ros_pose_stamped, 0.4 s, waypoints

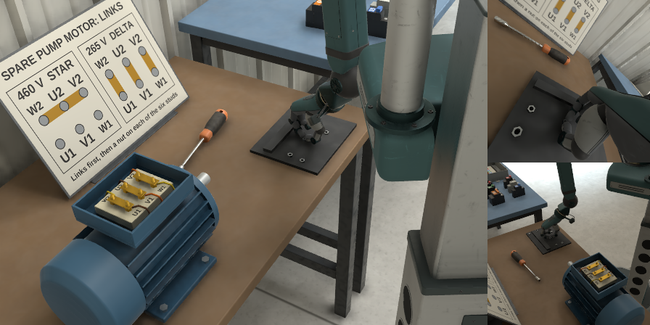R 390 266 7, 0 0 -100, 80 60 0, 0, tips 18 35 106, 19 55 108, 6 44 70. Base. Camera -720 336 868, 77 5 -64, 1 -100 -6
pose: {position: {x: 0.3904, y: 0.2662, z: 0.0066}, orientation: {x: 0.447, y: 0.895, z: -0.001, w: 0.000}}
gripper: {position: 0.0000}
thumb: {thumb_x: 0.0179, thumb_y: 0.0351, thumb_z: 0.1062}
index: {index_x: 0.0192, index_y: 0.0552, index_z: 0.1077}
middle: {middle_x: 0.0065, middle_y: 0.0441, middle_z: 0.0701}
base: {forward: 0.0000, left: 0.0000, turn_left: 0.000}

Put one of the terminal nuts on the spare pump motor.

pose: {position: {x: 0.3904, y: 0.2662, z: 0.0126}, orientation: {x: 0.447, y: 0.895, z: 0.000, w: 0.000}}
gripper: {position: 0.0008}
thumb: {thumb_x: 0.0183, thumb_y: 0.0390, thumb_z: 0.1045}
index: {index_x: 0.0198, index_y: 0.0513, index_z: 0.1058}
middle: {middle_x: 0.0065, middle_y: 0.0441, middle_z: 0.0658}
base: {forward: 0.0004, left: 0.0000, turn_left: -0.001}
